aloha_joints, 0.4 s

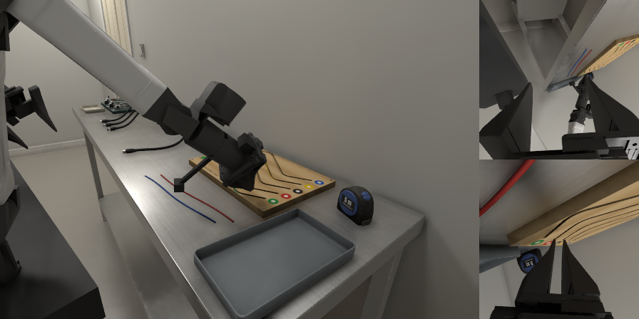R joints -22 11 124 -6 89 30, 490 -442 45, 73 -27 -63, 59 70 40, 10. L joints 63 -30 141 18 91 -25, 216 39 115, 37 -69 -62, 92 18 35, 75. Camera 93 -775 319, 69 62 -38, 68 -74 2
[1.104, -0.531, 2.462, 0.308, 1.591, -0.439, 1.00, -0.375, 0.193, 2.164, -0.109, 1.550, 0.515, 0.14]

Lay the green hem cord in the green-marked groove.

[1.104, -0.531, 2.462, 0.308, 1.591, -0.439, 1.00, -0.388, 0.213, 2.136, -0.098, 1.550, 0.515, 0.14]
